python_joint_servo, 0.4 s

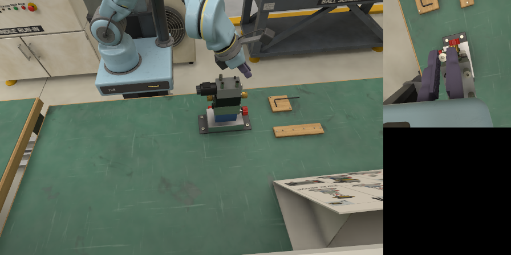R joints -86 39 -65 102 57 75 63, 420 443 228, 4 58 -82, 100 -6 0, 9. Torso joints 473. Base. Camera 873 287 654, -56 -1 -83, 6 100 -5
arm.servo_j([-1.502, 0.677, -1.139, 1.772, 0.992, 1.308, 1.103])
arm.gripper.move(0.009)
torso.move(0.473)
base.move(0.000, 0.000, 0.000)

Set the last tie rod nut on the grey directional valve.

arm.servo_j([-1.490, 0.612, -1.134, 1.847, 0.949, 1.317, 1.002])
arm.gripper.move(0.000)
